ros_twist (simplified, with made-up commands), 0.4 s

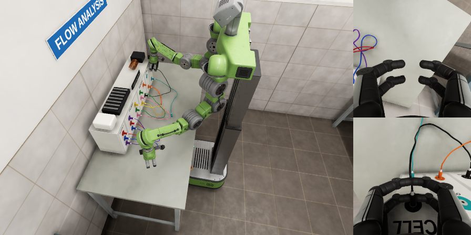R 572 -369 173, 5 0 -100, 1 100 0, 0, tips 18 -6 131, 18 4 131, -18 11 129, -18 -10 129. L 372 497 194, 0 -1 -100, -40 92 -1, 26, tips 18 21 131, 18 -21 130, -18 -21 131, -18 21 131. Base. Camera 124 1012 1284, 11 -62 -78, -98 -18 0

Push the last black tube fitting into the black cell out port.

right_twist: {linear: {x: 0.008, y: 0.001, z: 0.005}, angular: {x: 0.00, y: 0.00, z: 0.00}}
right_gripper: {position: 0.000}
right_thumb: {thumb_x: 0.000, thumb_y: 0.000, thumb_z: 0.000}
right_index: {index_x: 0.000, index_y: 0.000, index_z: 0.000}
right_middle: {middle_x: 0.000, middle_y: 0.000, middle_z: 0.000}
right_ring: {ring_x: 0.000, ring_y: 0.000, ring_z: 0.000}
left_twist: {linear: {x: -0.004, y: 0.001, z: 0.001}, angular: {x: 0.00, y: -0.01, z: 0.00}}
left_gripper: {position: 0.026}
left_thumb: {thumb_x: 0.000, thumb_y: 0.000, thumb_z: 0.000}
left_index: {index_x: 0.000, index_y: 0.000, index_z: 0.000}
left_middle: {middle_x: 0.000, middle_y: 0.000, middle_z: 0.000}
left_ring: {ring_x: 0.000, ring_y: 0.000, ring_z: 0.000}
cmd_vel: {linear: {x: -0.001, y: 0.000}, angular: {z: -0.002}}
